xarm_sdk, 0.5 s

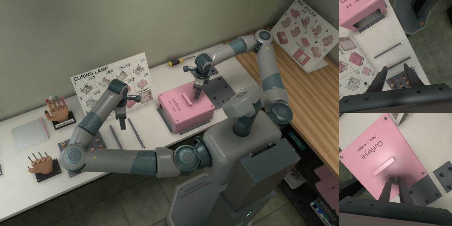R 475 -90 127, 1 0 -100, 70 -72 0, 23. L 455 362 187, 0 0 -100, -93 36 0, 60. Base. Camera -354 589 1464, 49 -30 -82, -47 -88 4
right.set_servo_cartesian([474.7, -89.7, 127.3, 179.8, -0.2, 44.1])
right.set_gripper_position(151)
left.set_servo_cartesian([455.3, 362.0, 187.1, 180.0, 0.1, -111.0])
left.set_gripper_position(397)
base.move(0.0, 0.0, 0.0)

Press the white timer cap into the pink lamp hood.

right.set_servo_cartesian([474.2, -89.7, 125.0, 179.9, 0.1, 44.1])
right.set_gripper_position(229)
left.set_servo_cartesian([457.1, 362.1, 186.5, 179.9, 0.1, -111.0])
